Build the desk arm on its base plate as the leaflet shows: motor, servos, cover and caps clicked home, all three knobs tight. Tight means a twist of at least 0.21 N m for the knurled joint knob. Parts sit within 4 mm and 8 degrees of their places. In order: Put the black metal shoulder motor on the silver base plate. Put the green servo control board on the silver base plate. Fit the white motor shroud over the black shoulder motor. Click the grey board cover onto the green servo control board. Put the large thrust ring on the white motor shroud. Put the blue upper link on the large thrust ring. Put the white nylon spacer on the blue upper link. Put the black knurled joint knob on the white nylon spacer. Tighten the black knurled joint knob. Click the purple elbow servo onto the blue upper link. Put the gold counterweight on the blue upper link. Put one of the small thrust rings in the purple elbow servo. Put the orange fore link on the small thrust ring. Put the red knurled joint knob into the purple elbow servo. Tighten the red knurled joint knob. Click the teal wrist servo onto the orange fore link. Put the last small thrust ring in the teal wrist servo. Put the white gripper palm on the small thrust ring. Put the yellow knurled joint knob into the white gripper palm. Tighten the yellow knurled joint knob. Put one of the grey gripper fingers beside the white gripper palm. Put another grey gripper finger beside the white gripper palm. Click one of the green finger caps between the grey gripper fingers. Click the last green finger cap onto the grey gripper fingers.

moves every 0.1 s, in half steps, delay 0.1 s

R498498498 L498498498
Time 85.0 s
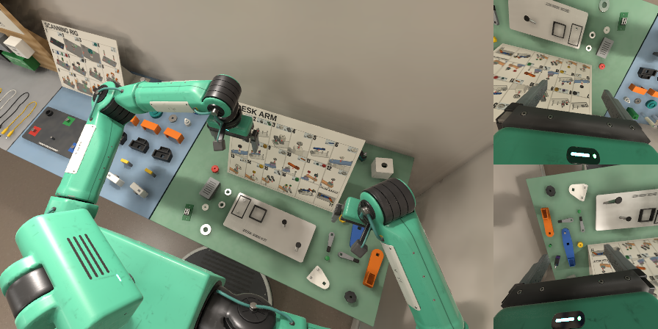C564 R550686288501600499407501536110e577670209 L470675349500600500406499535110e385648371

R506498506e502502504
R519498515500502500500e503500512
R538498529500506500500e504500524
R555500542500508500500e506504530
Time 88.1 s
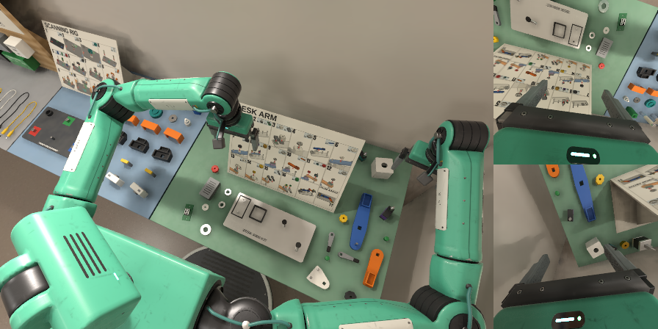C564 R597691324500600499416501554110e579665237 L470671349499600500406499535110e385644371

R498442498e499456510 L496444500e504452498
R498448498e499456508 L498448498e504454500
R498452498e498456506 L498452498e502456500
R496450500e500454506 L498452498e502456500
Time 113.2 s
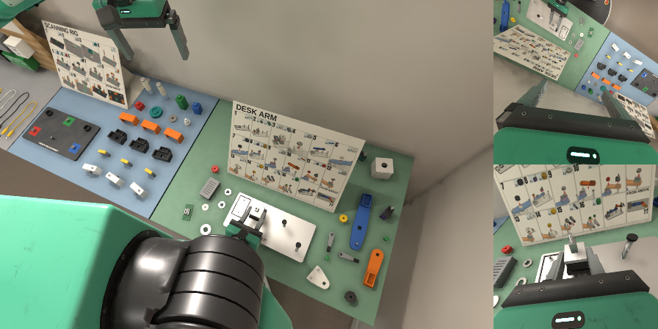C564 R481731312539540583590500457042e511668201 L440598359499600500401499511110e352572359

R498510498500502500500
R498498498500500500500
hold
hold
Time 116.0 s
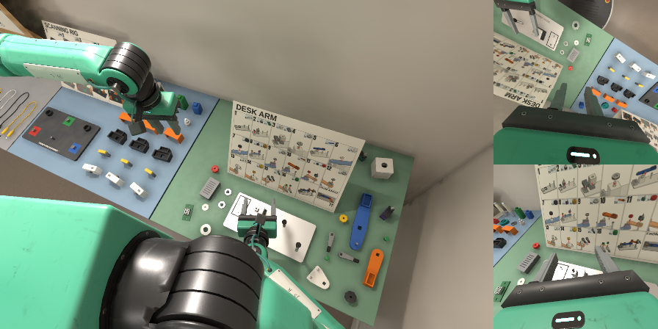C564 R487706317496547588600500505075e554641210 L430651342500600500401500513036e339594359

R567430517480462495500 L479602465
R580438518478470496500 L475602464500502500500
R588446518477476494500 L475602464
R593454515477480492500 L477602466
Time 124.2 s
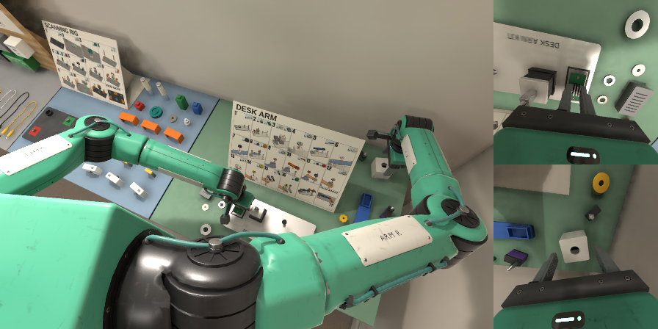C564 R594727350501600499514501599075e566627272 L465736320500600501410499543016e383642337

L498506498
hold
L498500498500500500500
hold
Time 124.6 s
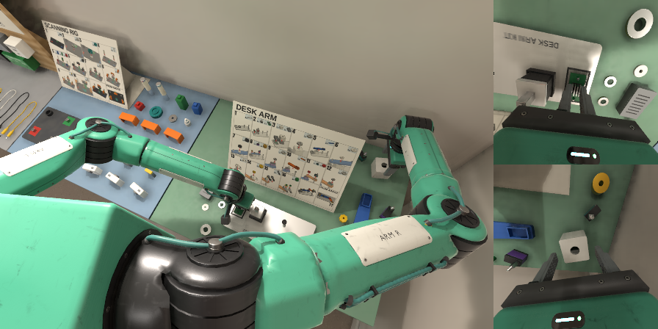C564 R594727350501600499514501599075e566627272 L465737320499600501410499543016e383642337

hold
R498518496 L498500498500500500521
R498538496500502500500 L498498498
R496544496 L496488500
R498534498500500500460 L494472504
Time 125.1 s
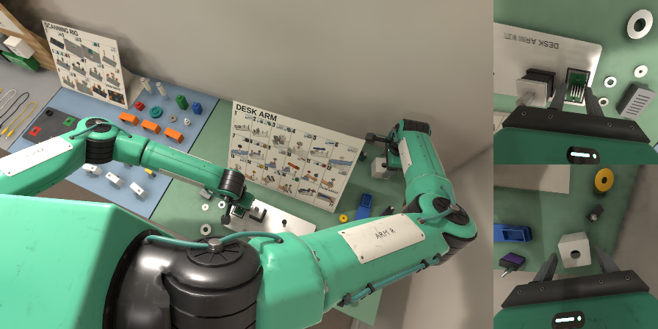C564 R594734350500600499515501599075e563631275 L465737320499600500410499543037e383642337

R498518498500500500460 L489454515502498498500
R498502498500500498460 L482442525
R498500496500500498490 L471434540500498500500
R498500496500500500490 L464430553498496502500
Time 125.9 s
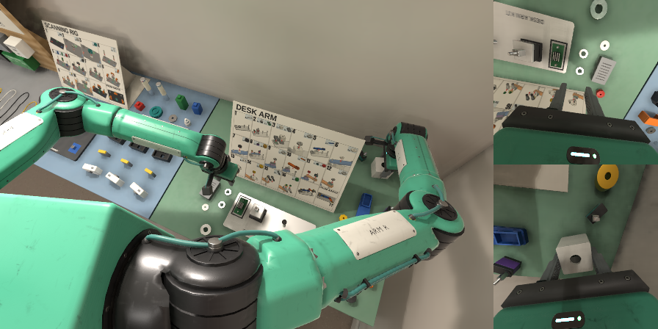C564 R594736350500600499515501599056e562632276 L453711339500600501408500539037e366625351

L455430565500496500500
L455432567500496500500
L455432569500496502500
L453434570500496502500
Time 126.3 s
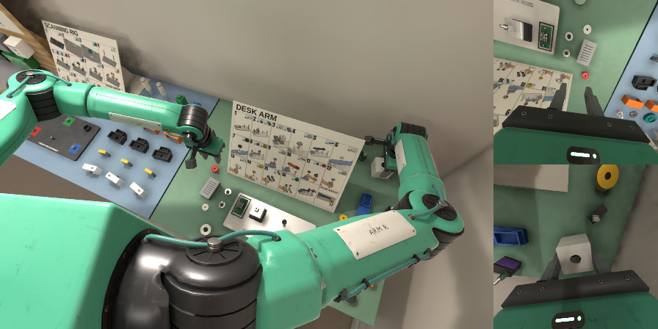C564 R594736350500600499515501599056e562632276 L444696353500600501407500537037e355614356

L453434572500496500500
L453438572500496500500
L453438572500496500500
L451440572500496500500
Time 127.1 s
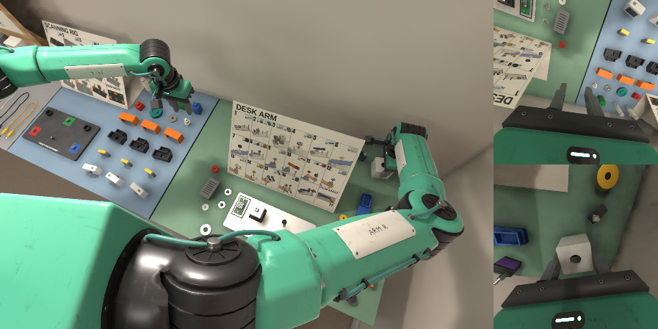C564 R594736350500600499515501599056e562632276 L424671384499600500405499531037e337598358

L465462549500496500500
L476472534
L487484517
L494494504
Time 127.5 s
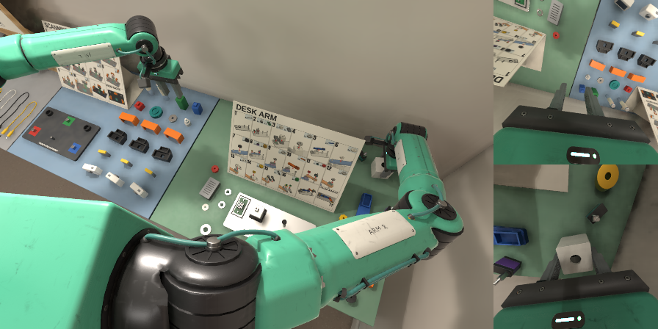C564 R594736350500600499515501599056e562632276 L419665392499600500404499530037e334595358

hold
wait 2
R500488494500496500500
R501474488500492500500
R506458475502484500500
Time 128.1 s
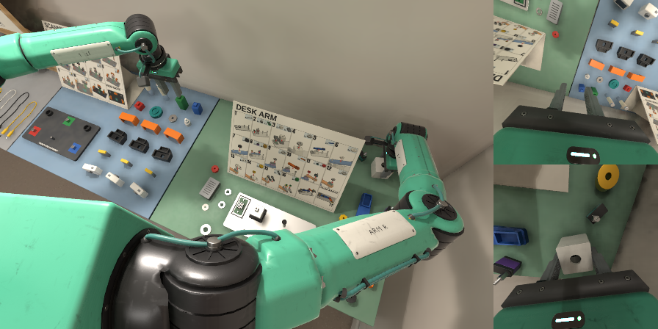C564 R594735349500600499513501599056e564630274 L419665392499600500404499530037e334595358

R507452459502476500500
R504448446500468500500
R497448438500464500500
R483450435498464500500
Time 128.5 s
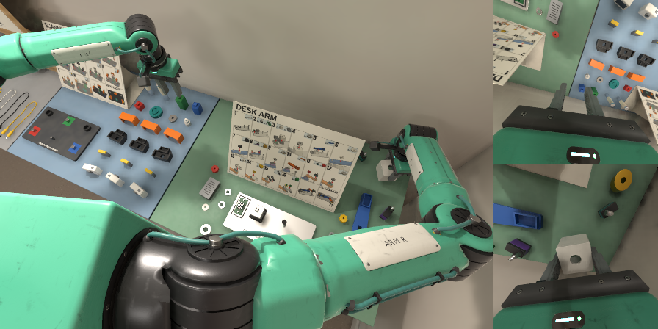C564 R595726341501600500494500600056e571620262 L419665392499600500404499530037e334595358

R469452434498468500500
R451454433500472502500
R437454432500476502500
R421456438500480502500
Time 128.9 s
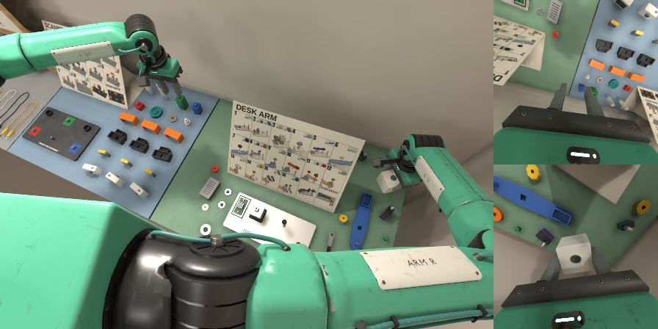C564 R588716327501600500472500596056e577606249 L419665392499600500404499529037e334595358

R414460442498484500500
R408464447498484500500
R406468451500484500500
R402472455500480502500
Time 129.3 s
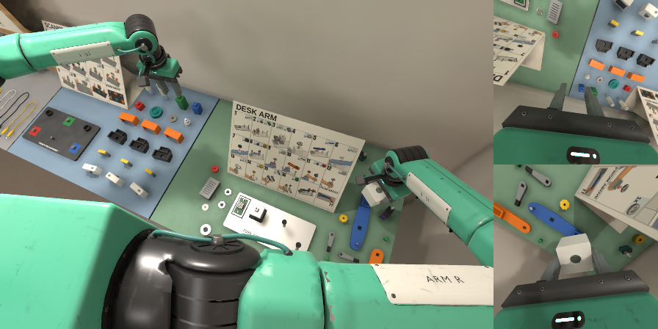C564 R571708316501600499460501591056e579594242 L419665392499600500404499529037e334595358

R399476459500478502500
R395482468500476500500
R394486476500476500500
R391492486498476500500
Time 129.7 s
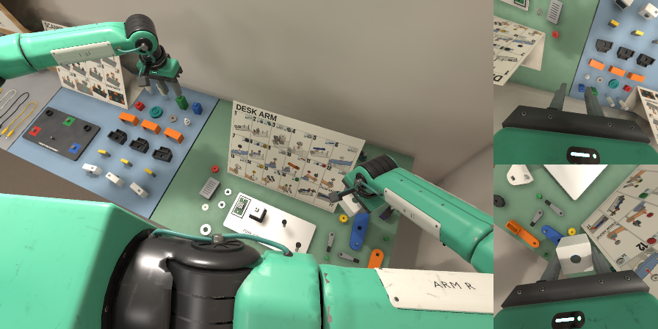C564 R550704308501600500445501584056e579592241 L419665392499600500404499530037e334595358

R391496494498478500500
R392498502500478500500
R390500504500476502500
R388502506500476502500
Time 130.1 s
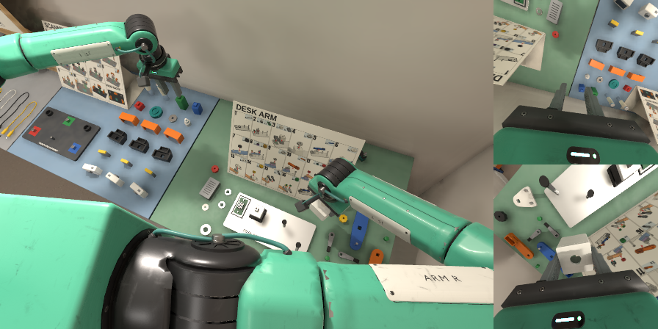C564 R528704308501600500432501574056e577604246 L419665392499600500404499530037e335595358

R388504506500476500500e480582550
R390504508500476500500
R394502510500476500500
R402504507500476500500
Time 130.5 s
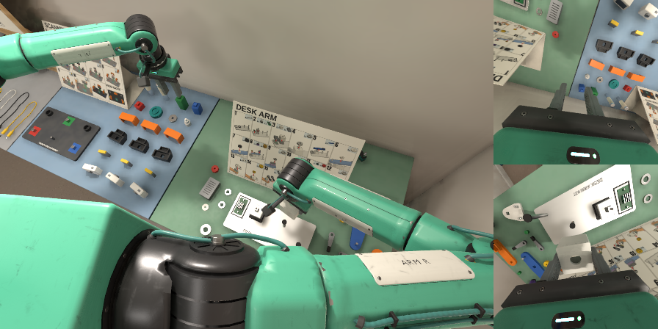C564 R505705310500600500420500560056e572621256 L419665392499600500404499530037e335595358

R412506506500478500500
R422506506500482500500
R434508503500486500500
R450508502502488500500
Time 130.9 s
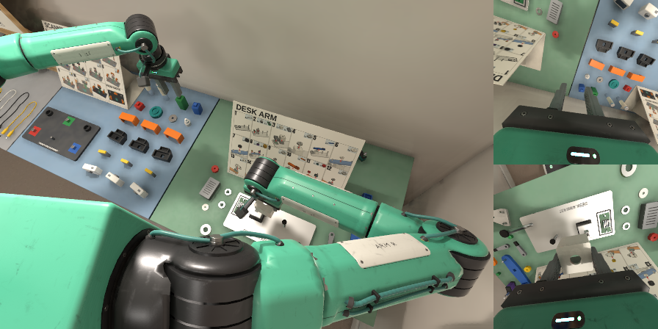C564 R487706311501600500412501548056e564634265 L419665392499600500404499530037e335595358

R466506500502492500500
R484502499500496500500
R494500498
L498498498
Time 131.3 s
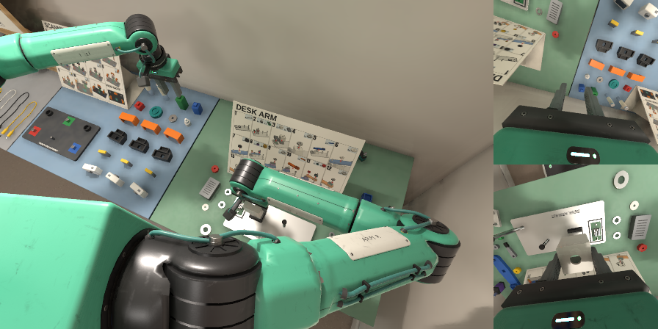C564 R482708312501600500410501544056e562638267 L419665392499600500404499530037e335595358

hold
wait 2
R498520500
R498542500
R498552500
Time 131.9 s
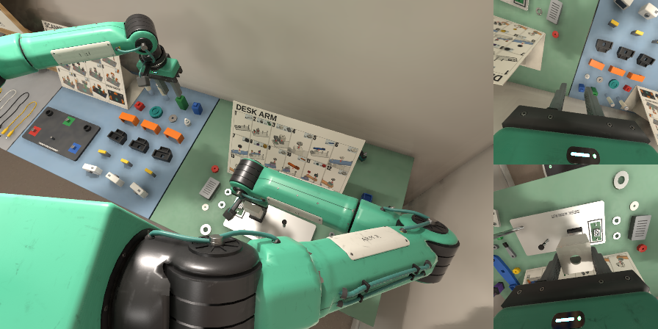C564 R482711312500600500410500544056e561639267 L419665392499600500404499530037e335595358

R498548498
R500544498
R498540498
R498532498
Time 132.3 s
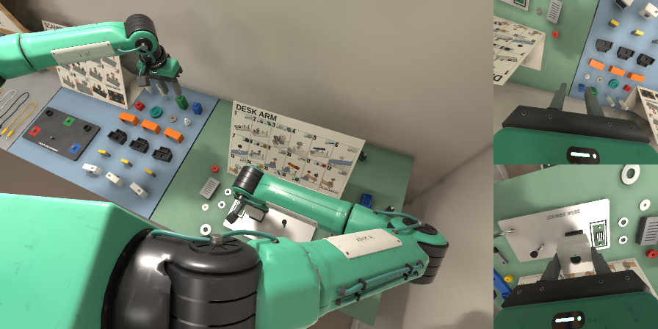C564 R482721312501600500410501544056e559642266 L419665392499600500404499530037e335595358

R498524498
R500514498
hold
hold
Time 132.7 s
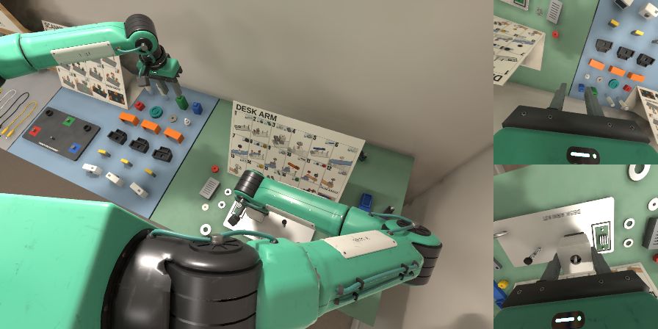C564 R482726312501600500410500544056e558644266 L419665392499600500404499530037e335595358

hold
R498500498
R498504498
R498508498
R498510498
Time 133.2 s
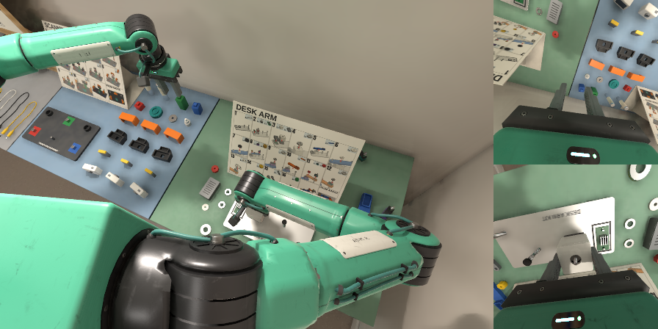C564 R482727312500600500410500544056e557644266 L419665392499600500404499530037e335595358

R498510498
R498510498
R498508498
R500508498
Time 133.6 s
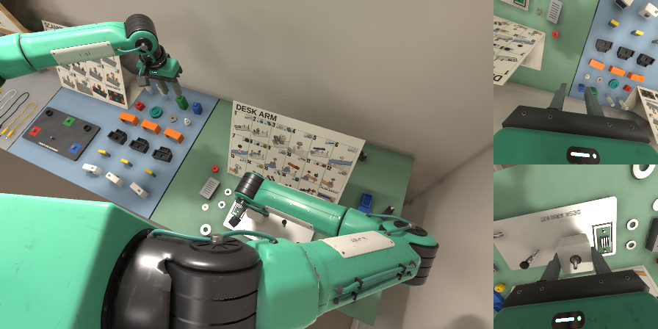C564 R481729312501600500410500544056e557645266 L419665392499600500404499530037e335595358

R500510498
R498510498
R498510498
R498510498
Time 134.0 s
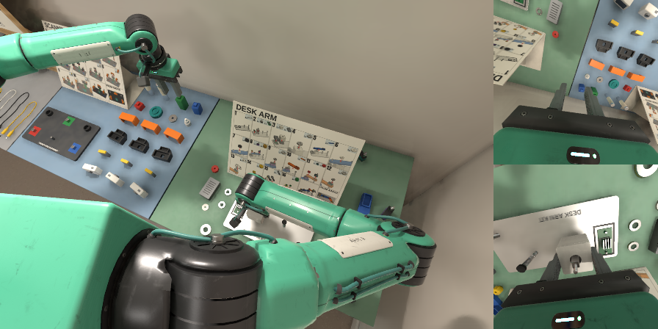C564 R482732312501600500410500544056e556646266 L419665392499600500404499530037e335595358

R500508498
hold
R500502498500500500500
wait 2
R500498498
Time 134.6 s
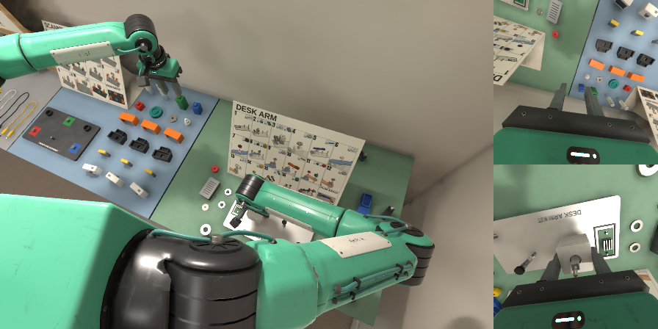C564 R482732312500600500410500544056e556646266 L419665392499600500404499530037e335595358

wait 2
R498498498
R498498498500500500515
R498498498500500500509
hold
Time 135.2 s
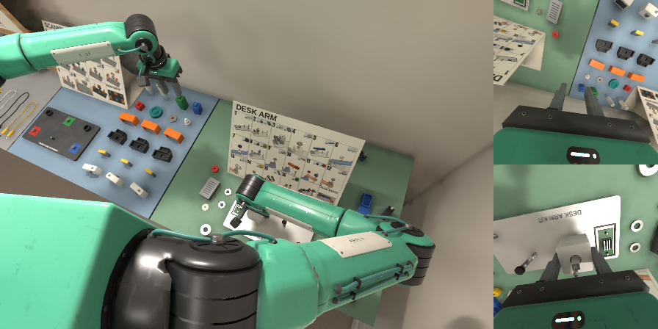C564 R482732312500600500410500544066e556646266 L419665392499600500404499530037e335595358

hold
R498496498
R498484498
R498468500
R496454500500502500500
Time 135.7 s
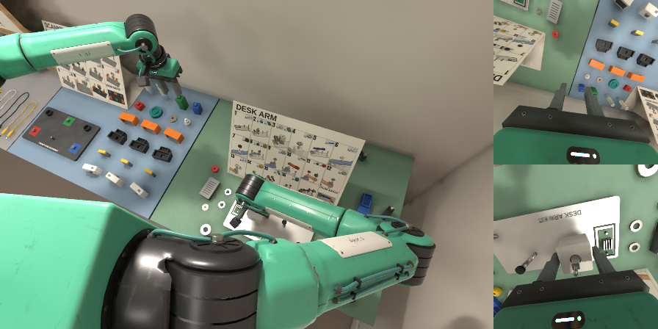C564 R482730312500600500410500544065e557645266 L419665392499600500404499530037e335595358

R492444503500506500531
R484438507500514500500
R473438512500526500500
R459446519500540498500
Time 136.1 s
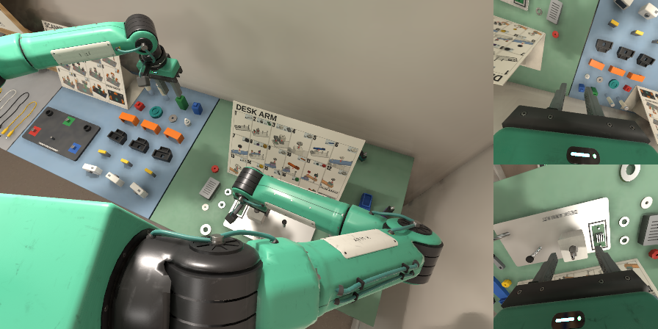C564 R480719313500600500414500550095e557643268 L419665392499600500404499530037e335595358

R448462526500552498500
R440486532500562500500
R434508535500566500500
R432526535500568500500
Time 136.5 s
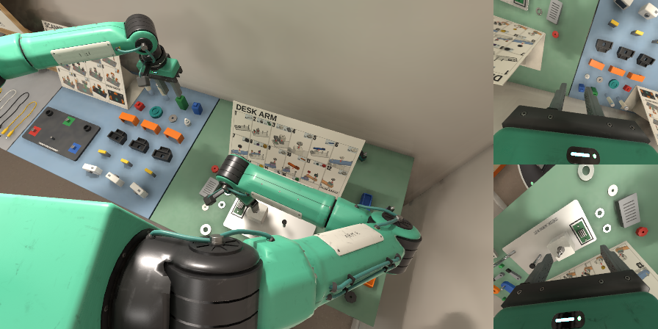C564 R469713319500600500440500580096e547654273 L419665392499600500404499530037e335595358

R432538535500570498500e415568512
R433544537502570498500e410566507
R430546535502570500500e408560505
R433544537502570500500e413550510
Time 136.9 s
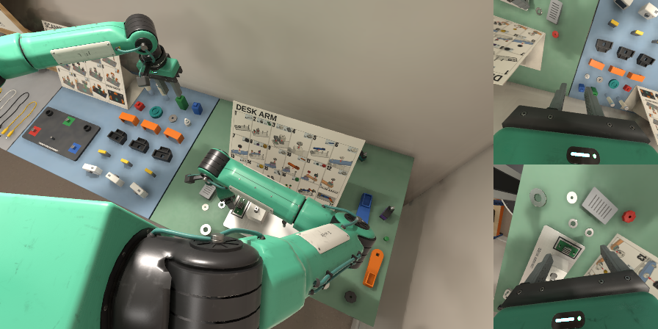C564 R455721327501600500486501599096e529667275 L419665392499600500404499530037e335595358

R434544535500568500500e424534526
R438542535502564500500e439516541
R444538530502558500500e447508540
R458530523502546500500e460502533
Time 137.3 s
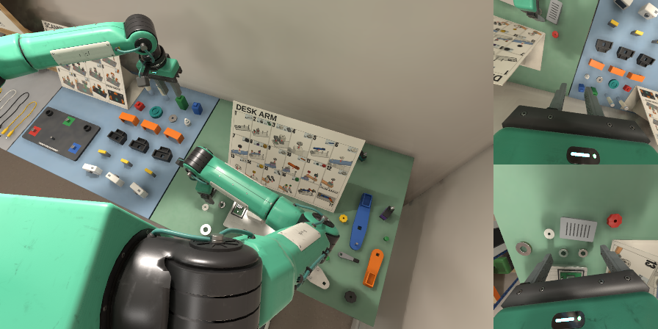C564 R441731335501600499534500594096e515672281 L419665392499600500404499530037e335595358

R469520514502532500500e474498528
R484510507502516500500e489496517
hold
R502498498
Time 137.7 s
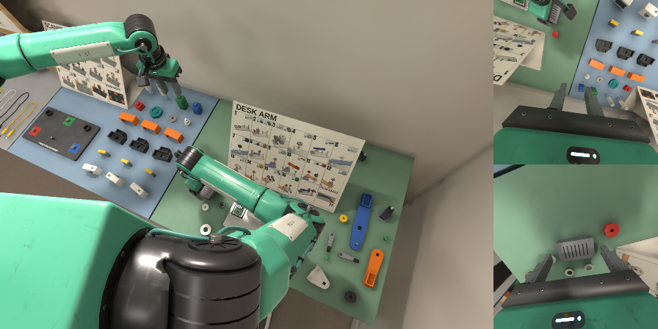C564 R436735338501600500552499586096e511672285 L419665392499600500404499530037e335595358

R502498498500500500500
R502502498
R500516498
R500530498500500502500
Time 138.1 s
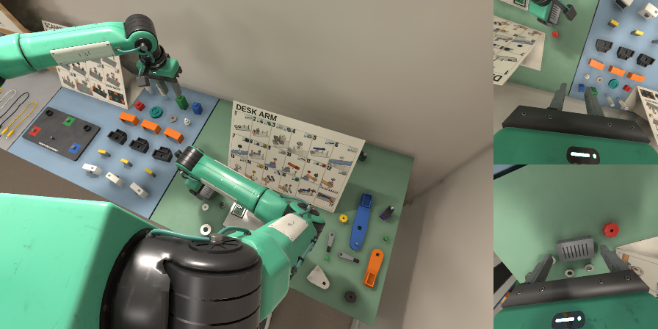C564 R436735338501600500552499586096e511672285 L419665392499600500404499530037e334595358

R500532498
R502524496
R500512496
hold
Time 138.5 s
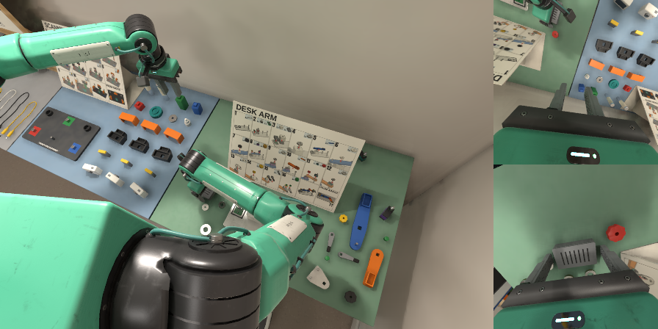C564 R436741337500600500552500586096e511672284 L419665392499600500404499530037e334595358

hold
R500498498500500500460
R500498498500500500460
R500498498500500500460
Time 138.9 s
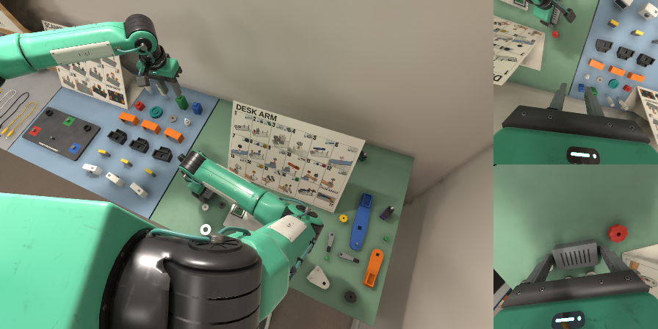C564 R436742337500600500552500586078e511672284 L419665392499600500404499530037e335595358

R500498498500500500490
R500498500500500500490
R500498500500500500490
hold
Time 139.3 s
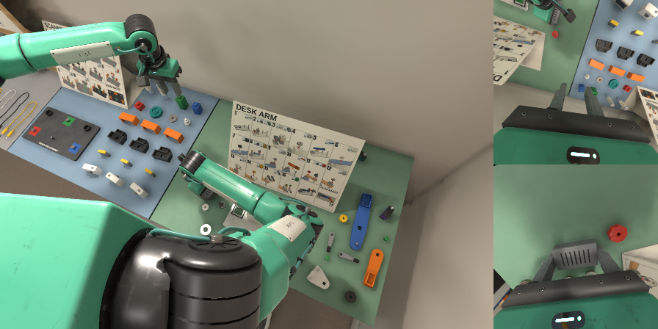C564 R436742337500600500552500586077e511672284 L419665392499600500404499530037e335595358

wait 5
R502500498
hold
hold
hold
R504490496
R508480493
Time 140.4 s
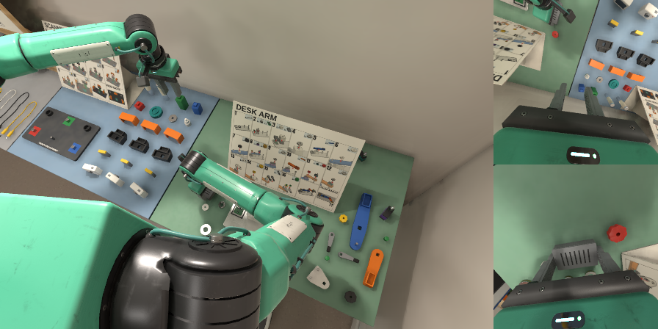C564 R436741337500600500552500586077e511672284 L419665392499600500404499530037e335595358

R519470489500498500500
R531464480500496500500
R550462466500496500500
R563466457500494500500
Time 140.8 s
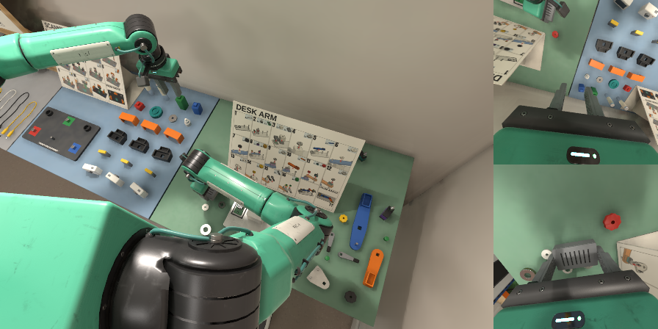C564 R443734333500600500550500587077e519670281 L419665392499600500404499530037e335595358

R573472453500494500500
R575478452500494500500e571474457
R573490453500494500500
R565500457500494500500
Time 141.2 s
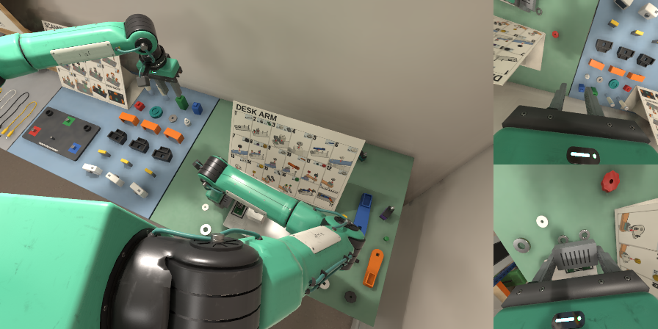C564 R458730324500600500546500589077e535664272 L419665392499600500404499530037e334595358

R552506466500494498500
R534508477
R517506487
hold
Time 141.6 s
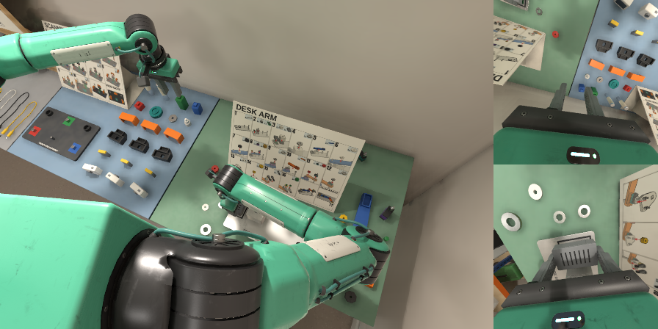C564 R467732319501600500544500590077e542661267 L419665392499600500404499529037e335595358

hold
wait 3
R498500498
R496502500
R496504498
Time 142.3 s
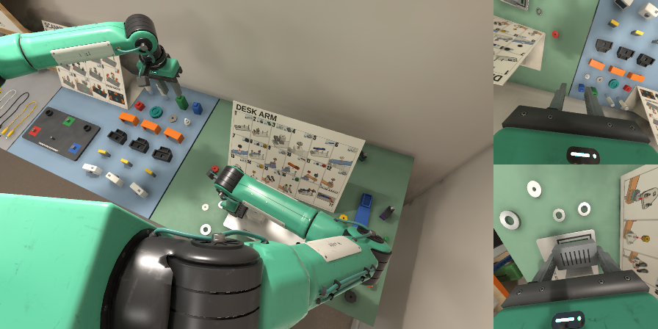C564 R467732319501600500544500590077e541661267 L419665392499600500404499530037e335595358

R498504498
R500508498
R500508500
R500508498
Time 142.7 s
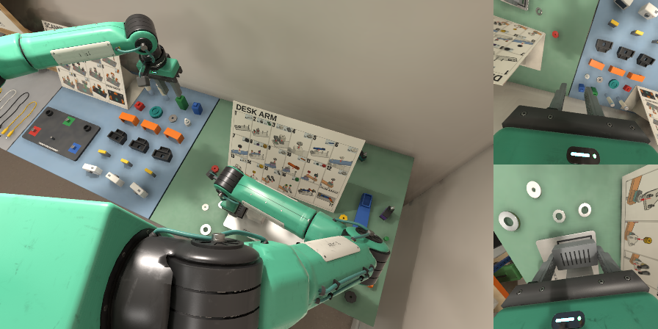C564 R466734319501600500544500590077e541661267 L419665392499600500404499530037e335595358

R500508498
R500510498
R498508500
R498508498
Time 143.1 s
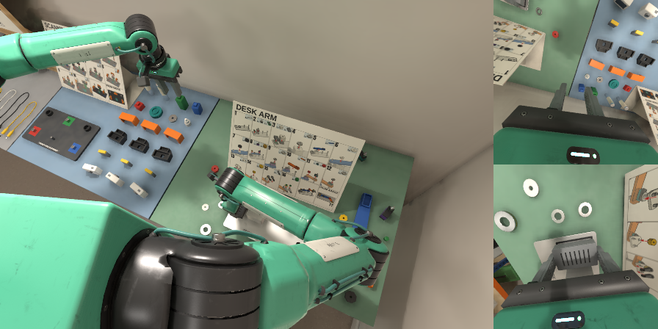C564 R466736319501600500544500590077e540662266 L419665392499600500404499530037e335595358

R500508498
R500510498
R500508498
R500508498
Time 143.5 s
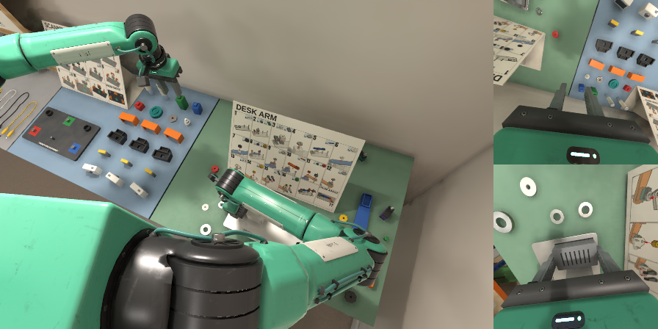C564 R466738319501600500544500590077e540662266 L419665392499600500404499530037e335595358

R500510498
R500512498
hold
R500498498
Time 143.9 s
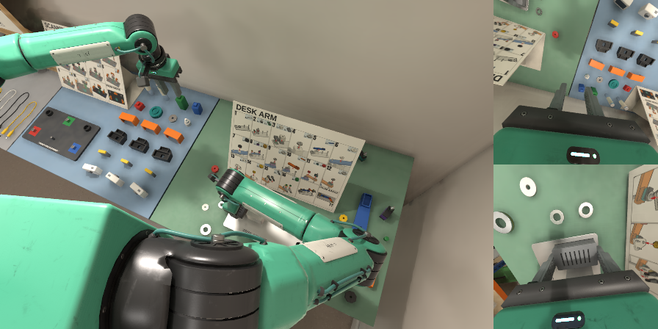C564 R466738319500600500544500590077e540662266 L419665392499600500404499530037e335595358

hold
hold
hold
hold
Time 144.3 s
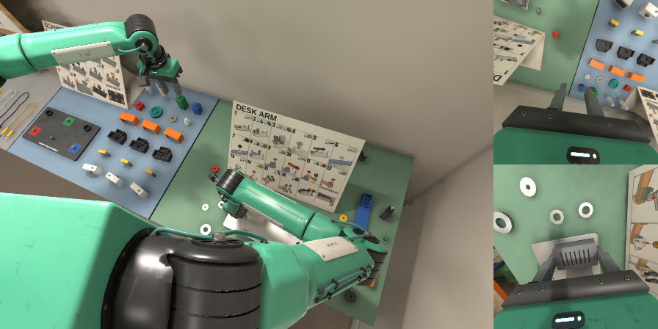C564 R466738319500600500544500590077e540662266 L419665392499600500404499530037e335595358

hold
hold
R500496498
hold
R500494498
hold
hold
R500498498500500500500
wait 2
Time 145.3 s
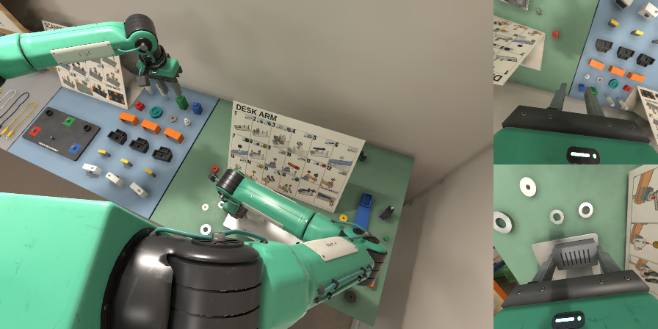C564 R466738319500600500544500590077e540662266 L419665392499600500404499530037e334595358

hold
hold
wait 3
R500498498500500500514
R500498498500500500509
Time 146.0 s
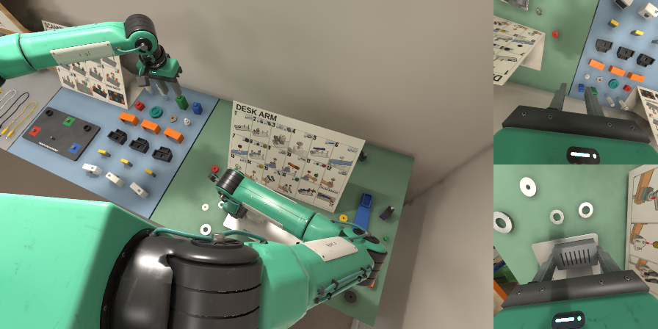C564 R466738319500600500544500590091e540662266 L419665392499600500404499530037e335595358

hold
hold
R498496498
R498484498
R500470498
